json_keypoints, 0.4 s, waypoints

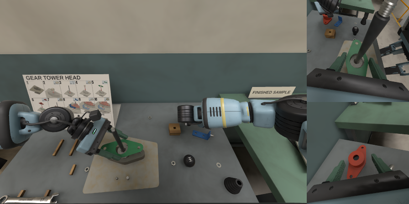R 566 -278 823, 39 -68 -62, -87 -50 0, 80. L 358 117 929, -13 -76 -64, -99 16 0, 67. Base. Head 0 46. Camera 185 0 1336, 70 0 -72, 0 -100 0
{"right": {"points": [519.2, -196.1, 898.0, 608.9, -253.0, 823.2, 522.3, -302.6, 823.6]}, "left": {"points": [373.0, 208.2, 1005.7, 315.2, 124.2, 929.0, 400.7, 110.1, 928.9]}, "base": [0.0, 0.0, 0.000], "head": [-0.001, 0.799]}

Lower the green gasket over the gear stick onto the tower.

{"right": {"points": [519.2, -196.1, 898.1, 608.9, -252.9, 823.2, 522.3, -302.5, 823.6]}, "left": {"points": [372.7, 207.3, 996.2, 316.3, 123.5, 919.0, 398.7, 109.2, 919.7]}, "base": [-0.1, 0.0, 0.000]}
